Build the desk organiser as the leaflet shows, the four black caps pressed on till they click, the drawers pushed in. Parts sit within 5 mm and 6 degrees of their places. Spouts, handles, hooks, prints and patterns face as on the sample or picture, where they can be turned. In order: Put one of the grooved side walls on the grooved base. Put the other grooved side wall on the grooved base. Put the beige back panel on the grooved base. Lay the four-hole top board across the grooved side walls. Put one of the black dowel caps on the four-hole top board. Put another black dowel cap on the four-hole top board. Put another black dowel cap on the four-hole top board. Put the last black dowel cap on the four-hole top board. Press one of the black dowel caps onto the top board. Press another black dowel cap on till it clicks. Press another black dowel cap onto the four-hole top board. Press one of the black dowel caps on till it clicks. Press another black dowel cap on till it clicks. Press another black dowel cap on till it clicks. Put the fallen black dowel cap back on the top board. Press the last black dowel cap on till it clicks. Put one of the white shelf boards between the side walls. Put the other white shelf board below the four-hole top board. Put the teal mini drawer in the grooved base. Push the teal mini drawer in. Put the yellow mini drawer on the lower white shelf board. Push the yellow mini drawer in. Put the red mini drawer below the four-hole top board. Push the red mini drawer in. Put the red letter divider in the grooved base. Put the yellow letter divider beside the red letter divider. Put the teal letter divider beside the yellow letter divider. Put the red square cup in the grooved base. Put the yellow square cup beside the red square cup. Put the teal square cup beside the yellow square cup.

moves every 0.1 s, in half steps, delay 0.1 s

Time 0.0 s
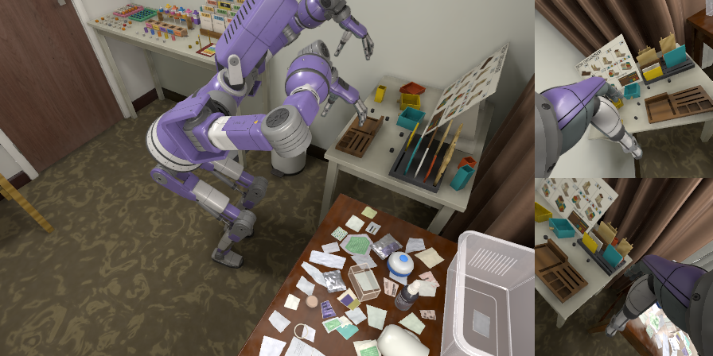C547 R557651454500600500596500473096t515488623i521606624m504606625r487607622e508613389 L579641536500600500404500527096t515512623i521394624m504394625r488393622e518638589

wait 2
Li501500500r500511501
Li502500500m501500500r500542494
Li502500500m502500500r502563467
Lr503549448
Lr502522457
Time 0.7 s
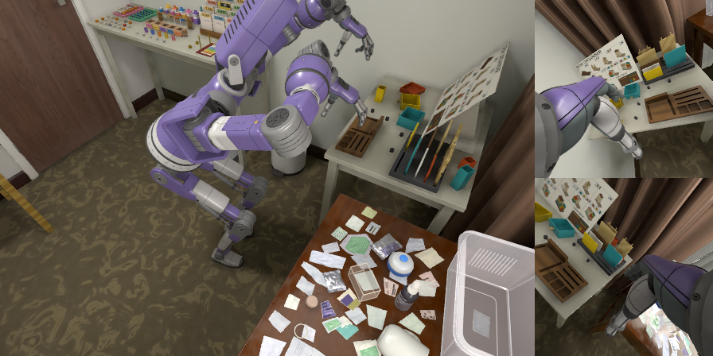C547 R557651454500600500596500473096t515488623i521606624m504606625r487607622e508613389 L579641536500600500404500527096t515512623i523394624m505394625r488451601e518638589

Lr501502478
Lr500500492
hold
hold
Ri501500500r500489501
Ri502500500m501500500r500458494
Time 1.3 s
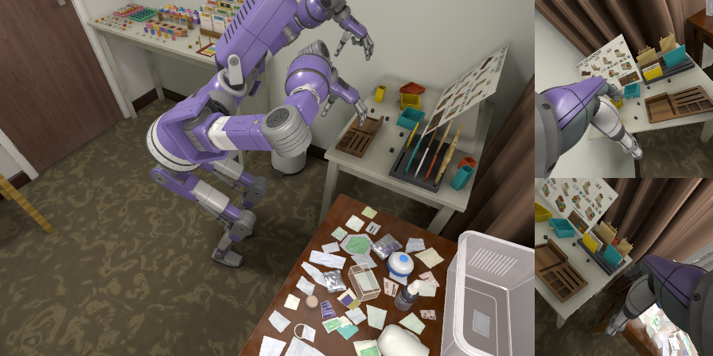C547 R557651454500600500596500473096t515488623i521606624m504606625r487607622e508613389 L579641536500600500404500527096t515512623i523394624m506394625r490460566e518638589

Ri502500500m502500500r502437467
Rm502500500r503451448
Rr502480458
Rr501497480
Rr500499493
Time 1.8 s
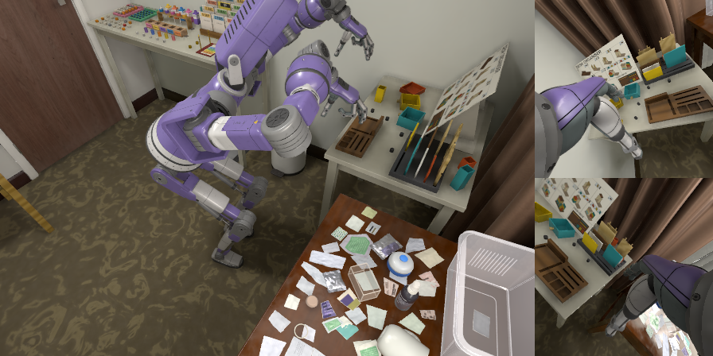C547 R557651454500600500596500473096t515488623i523606624m506606625r490540574e508613389 L579641536500600500404500527096t515512623i523394624m506394625r490460566e518638589

Rr500500495
R518510500507496504500 L508498473
R545528499521492508500 L521496431
R568544498529490510500 L537498403
R580552498529490510500 L552502400
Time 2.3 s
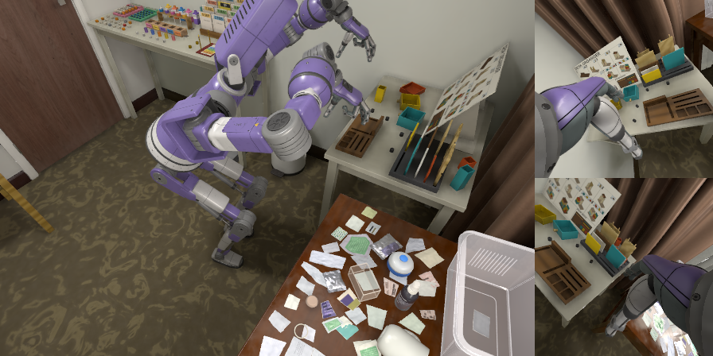C547 R561653454497600506597505476096t515488623i523606624m506606625r490540566e509617388 L580640530500600500404500527096t515512623i523394624m506394625r490460566e524638585

R582548497519492506500 L543504431
R584542491e519532514 L521502470
R574512479495502497500e517504524
R562472468483508492500e510474529
R538442465476510489500
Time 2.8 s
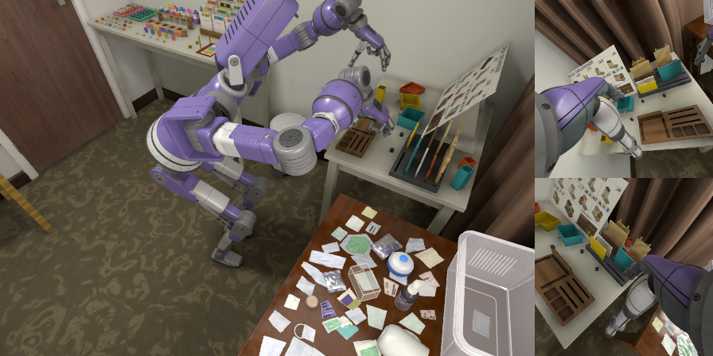C547 R580664453490598519598513482096t515488623i523606624m506606625r490540566e514627389 L588641515499600500404499527096t515512623i523394624m506394625r490460566e535637574

R510432471472512486500
R495446485478510489500
R493474494
R498496500496500499500
hold
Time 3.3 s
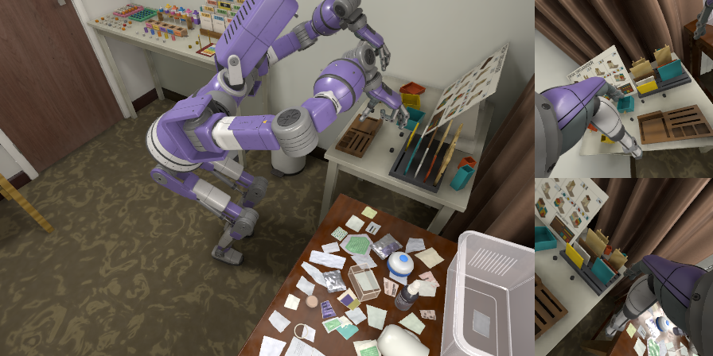C547 R585651445500600500596500473096t515488623i523606624m506606625r490540566e514618394 L588641515500600500404500527096t515512623i523394624m506394625r490460566e535638574

hold
B501501500
B504505500
B508510500
B512515500
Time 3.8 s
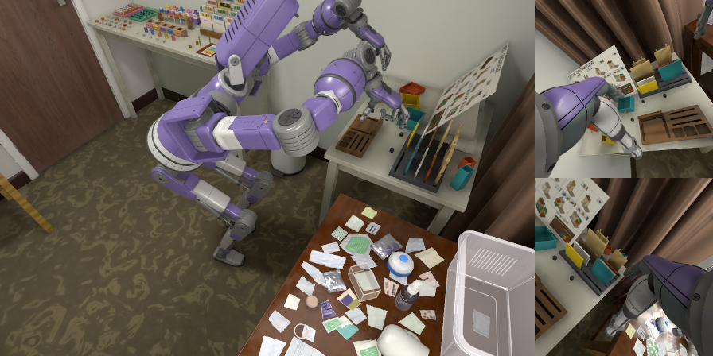C547 R586651446500600500596500473096t515488623i523606624m506606625r490540566e515618395 L589641516500600500404500527096t515512623i523394624m506394625r490460566e536638575

B515519499
B518523499
B522527499
B524530500
B527533500
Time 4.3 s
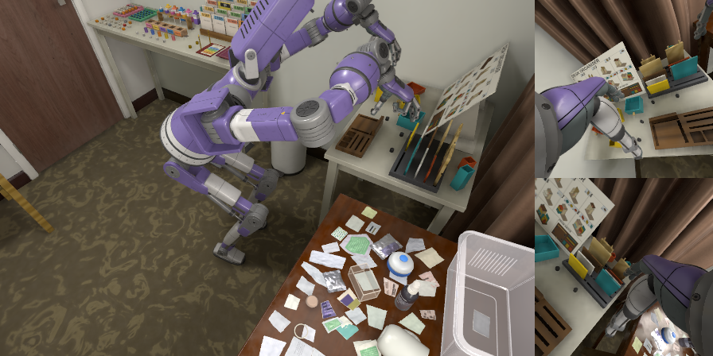C547 R599651455500600500596500473096t515488623i523606624m506606625r490540566e526618403 L601641524500600500404500527096t515512623i523394624m506394625r490460566e547638582

B528535499
B529537499
B530538499
B531539499
B531538499
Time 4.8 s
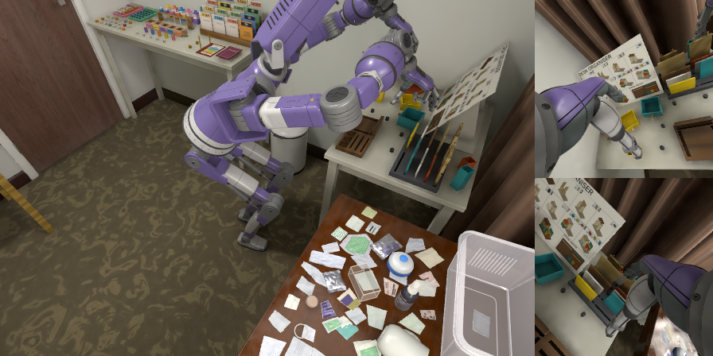C547 R617651467500600500596500473096t515488623i523606624m506606625r490540566e545618417 L620641537500600500404500527096t515512623i523394624m506394625r490460566e567638596

B530537499
B529535500
B527533500
B525531499
B523529499
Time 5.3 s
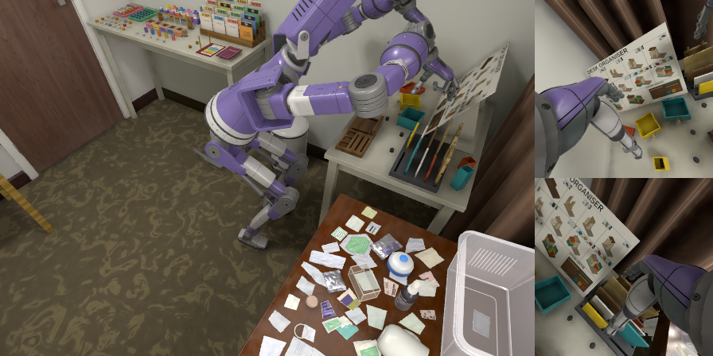C547 R639651482500600500596500472096t515488623i523606624m506606625r490540566e565618431 L642641552499600500404500528096t515512623i523394624m506394625r490460566e588638610

B520525499
B516521500
B513517500
B509511500
B506507500
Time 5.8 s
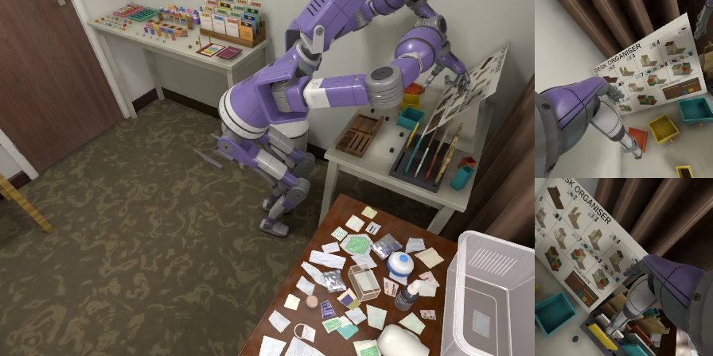C547 R651651491500600500596500472096t515488623i523606624m506606625r490540566e578618440 L654641560499600500404500528096t515512623i523394624m506394625r490460566e601638619

hold
hold
hold
hold
hold
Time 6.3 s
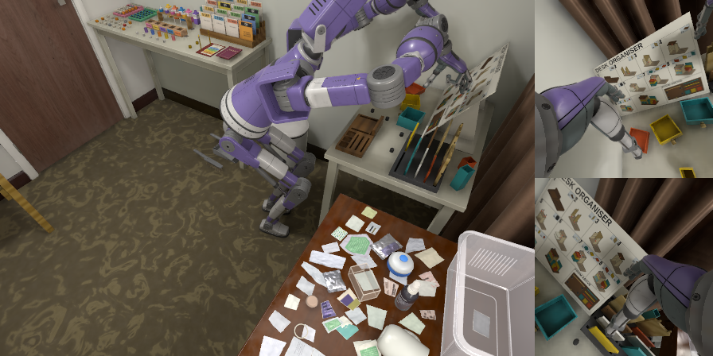C547 R652651491500600500596500472096t515488623i523606624m506606625r490540566e580618441 L655641561500600500404500528096t515512623i523394624m506394625r490460566e603638620

R468516477500486498500t500501500i500497501m500499500 L501510457500502498500t500499500i500503501m500501500
R434530453501472494500t500506501i500490501m500493500 L498518412498506498500t500494501i500510501m500507500
R417536436502464492500t500512501i500486501m500488500 L495524387498508498500t500489501i501514501m500512500
R419532438501464494500t500515501i501488500m500488500 L496524393499508496500t500485501i501512500m500512500
R417528440501464494500t500512500i501489500m500488500e403536406 L496528395499508496500t500488500i500511500m500512500e536502438
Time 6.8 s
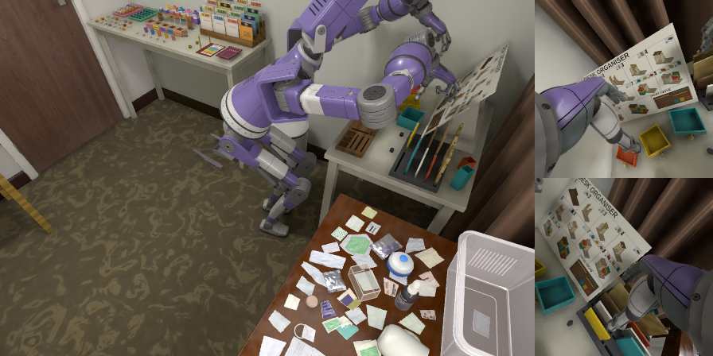C547 R642656483504600500599496488088t515494624i523595626m506599625r490540566e571623426 L655644546501600499405501531088t515506624i523405626m506401625r490460566e609638613

R417524438501464494500t500511500i500489500m500488500e395534417 L494526394498506498500t500488500i500511500m500512500
R414522435501464494500t500513500i500489500m500488500e382538422 L492522392498506498500t500487500i500511500m500512500
R415520437501464494500t500513500i500489500m500488500e378536438 L492522392499508496500t500487500i500511500m500512500
R417518440503464496500t500511500i500488500m500488500 L494522394497508495500t500489500i500512500m500512500
R415516437503464496500t500509500i500494500m500488500 L494520394497508495500t500491500i500512500m500512500
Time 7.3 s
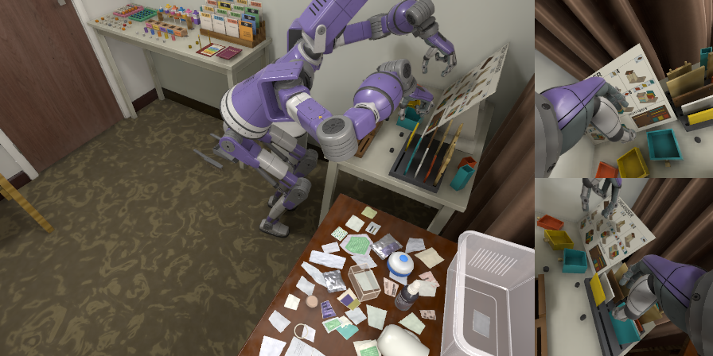C547 R618662466510599503597489524045t515517624i524575626m506578625r490540566e543633405 L653651515504600498408504538045t515483624i524425626m506422625r490460566e617639594

R415518437503464496500t500508500i500494500m500495500 L492520392499508496500t500491500i500506500m500510500
R415522437501464496500t500503500m500495500 L490518392499508496500t500497500i500504500m500505500
R419528440501464496500i500499500m500499500 L492518394498508498500t500496500m500503500e506496415
R424540443503464496500t500506499i499496499m500495499r500500499 L492516394496508497500t500497499i500503499m500502499e501494418
R440560453503464496500t500502500i500499500m500499500r501500500 L492516392497506495500t501489497i499506498m500506498r500499498
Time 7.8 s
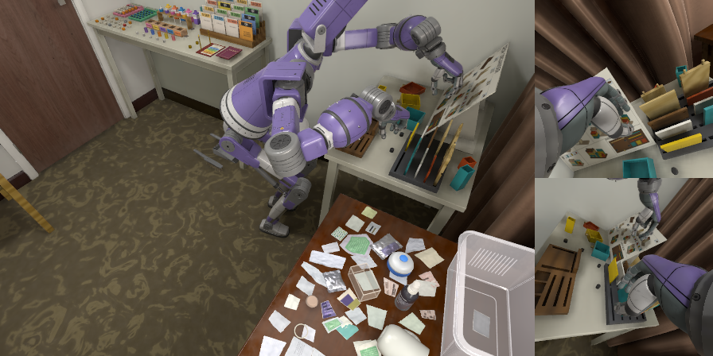C547 R596668450513599508583485554029t515524624i524568626m506568625r490540566e509641400 L651656487506600497411507544025t515474625i524434626m506434625r490460566e621639572

R462574466501466496500t500505499i500497499m500497499r500500499 L492516394497506495500t500498500i500501500m500501500r500499500
R482552480500478498500t500499500i500501500m500501500r500500501 L492516392499508496500t500494499i500503500m500503500r500500499
R493520492 L494518394499508496500t499504501i500497501m500497501r500500501
L494520394497508495500e473494415
L494528394497508495500e468480420
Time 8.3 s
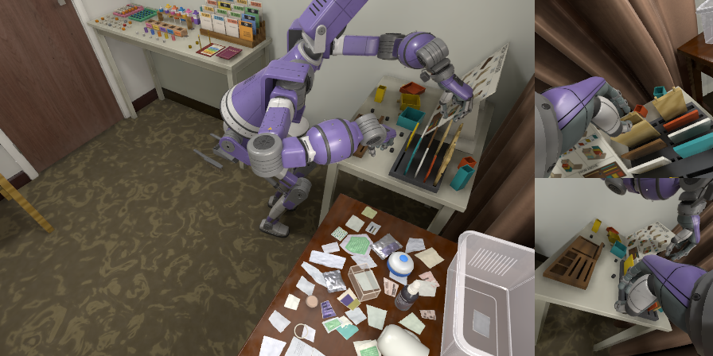C547 R588680444513598512571482568025t515527624i523567625m506567625r490540566e496643402 L649661458509599495414510550017t515469623i523437625m506436625r490460566e618639548

L497542407497508495500t500502501e469476434
L502554423e469484442
L505536456498502498500e480494469
L503514484e492498488
Le501500504
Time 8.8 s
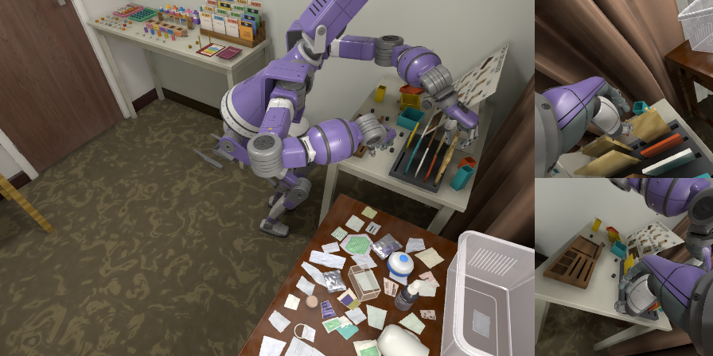C547 R588680444512598512571483568025t515527624i523567625m506567625r490540566e496643402 L649670439511599494417513554022t515472625i523435625m506434625r490460566e610635530

hold
L500502500
hold
hold
hold
L495512497498502500500
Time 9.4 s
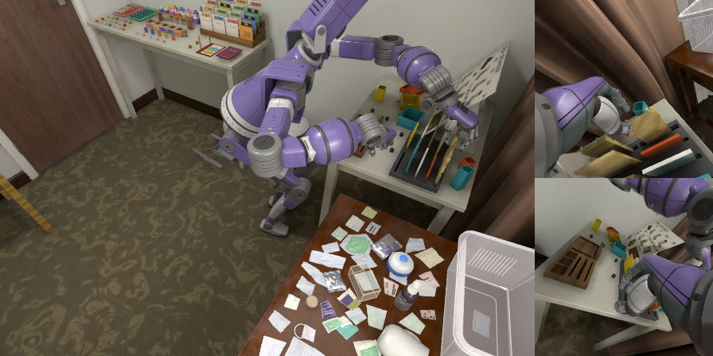C547 R588680444513598512571483568025t515527624i523567625m506567625r490540566e496643402 L649670439511599493417513554022t515472625i523435625m506434625r490460566e610635530

L491526492t500497500i500502500m500503500
L493546494t501495499m500502500
L496558497t500497500i500502500
L500548500500500502500t500495500i500505500m500505500
L500522500i500505500
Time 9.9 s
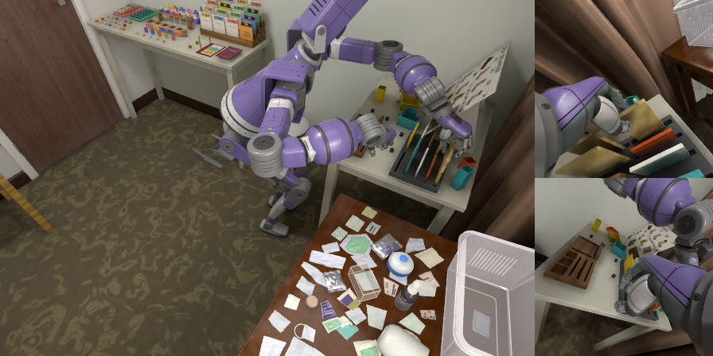C547 R588680444513598512571483568025t515527624i523567625m506567625r490540566e496643402 L647679438512599492417514554017t515468624i523437625m506436625r490460566e611640531

L500506500t500495500i500506500m500505500
L500502500t500495500i500506500m500505500
Lt500499500i500506500m500505500
Lt500498499i500502499m500501499
L500494500t501491497i499504498m500502498r500500499
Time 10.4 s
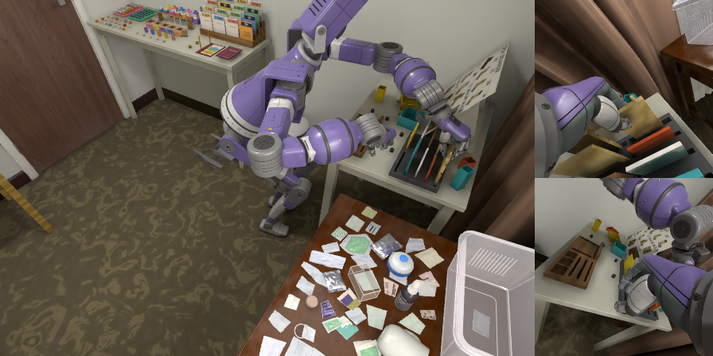C547 R588680444513598512571483568025t515527624i523567625m506567625r490540566e496643402 L647682438511599492417514554007t515466625i524444626m506444626r490460566e611642531

L500482500t501484494i499505497m500504497r500500497
L500454500t502482494i498508497m500506497e496470497
L500436500t502484495i498509497m500507497r500500497e495460497
L500448500r500500497
hold
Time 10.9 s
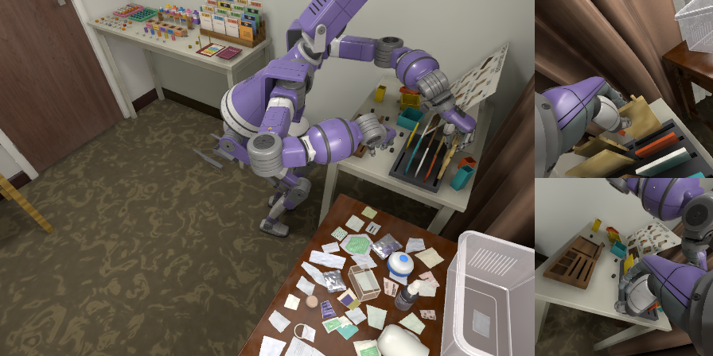C547 R588680444513598512571483568025t515527624i523567625m506567625r490540566e496643402 L648674438511599492417514554005t515463624i524443626m506443625r490460563e610637531

Lr500500497
hold
Lr500499497
hold
L500492502500502500500
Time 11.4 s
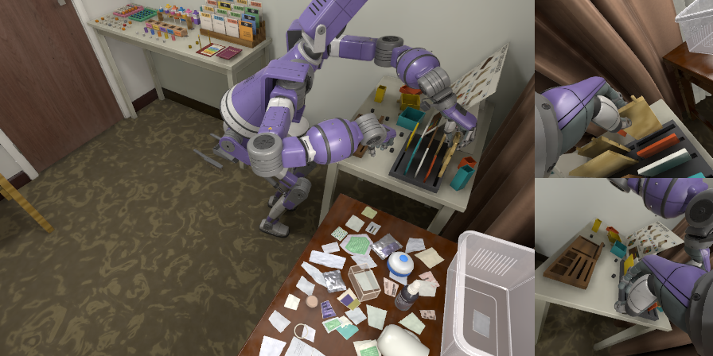C547 R588680444512598512571483568025t515527624i523567625m506567625r490540566e496643402 L647672438511599492417513554005t515463624i524444626m507443625r490459559e610636530

L494456511497512505500t502485494r500499498e508466520
L485418523496524511500e513440546
L478402545495532513500e517436563
L472416557497534516500e521460574
L467432577499534516500e527480587
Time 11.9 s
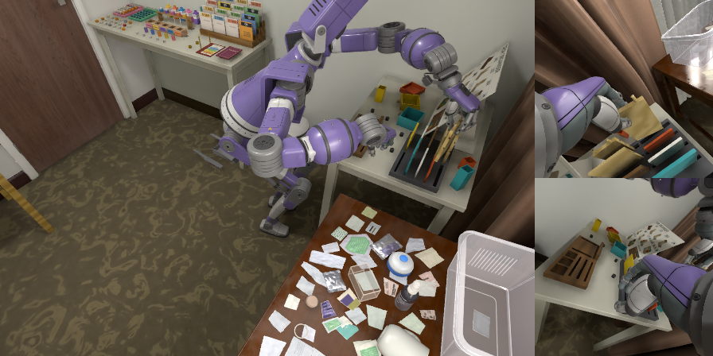C547 R588680444513598512571483568025t515527624i523567625m506567625r490540566e496643402 L644656445502599488427510568005t515463624i524444626m507443625r490458556e612626538

Re500498500 L463454588501534515500e526494591
L459476598503536513500e525512595
L459494600506536509500e522528588
L459502596509536508500
L458514593509538506500
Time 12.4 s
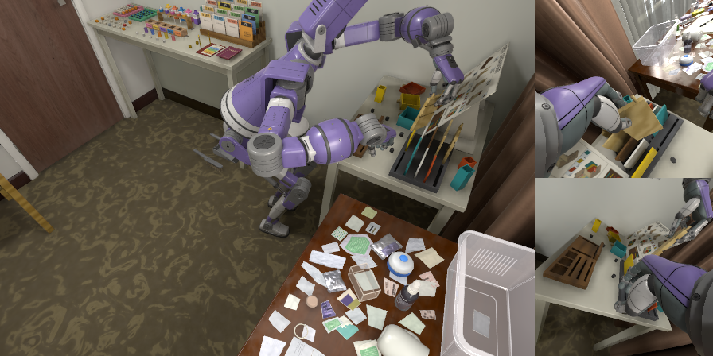C547 R588680444513598512571483568025t515527624i523567625m506567625r490540566e496643402 L633647468489599491451502587005t515463624i524444626m507443625r490458556e619626561

L457518589510538502500
L460522584510538500500
L459524577511538498500
L460526573509538496500
L459526569509536494500e494514550
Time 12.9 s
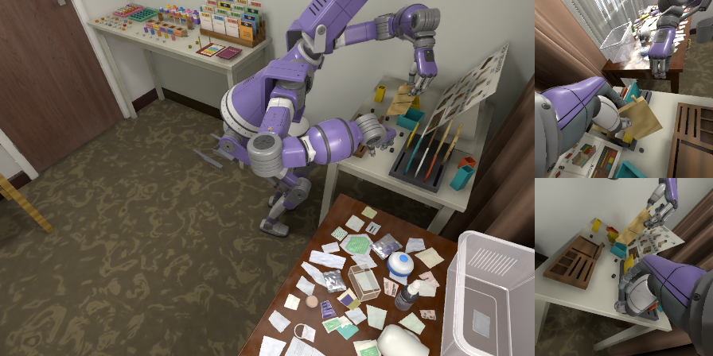C547 R588680444513598512571483568025t515527624i523567625m506567625r490540566e496643402 L622653491489599503483495598005t515463624i524444626m507443625r490458556e620633579

L459528569508538491500
L458528565508538491500
L459528561506538491500
L457526558506536489500
L456526554504536491500
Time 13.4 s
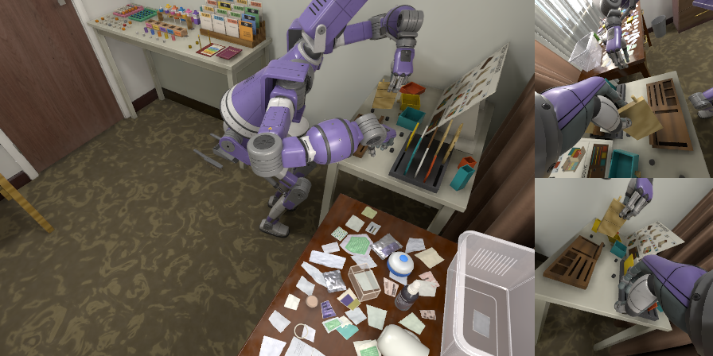C547 R588680444512598512571483568025t515527624i523567625m506567625r490540566e496643402 L612660508500599511516489598005t515463624i524444626m507443625r490458556e618638592

L453526549502536490500
L452532545502538490500
L457540532502536490500e490518527
L463548521502534490500e493516515
L485548505501522494500
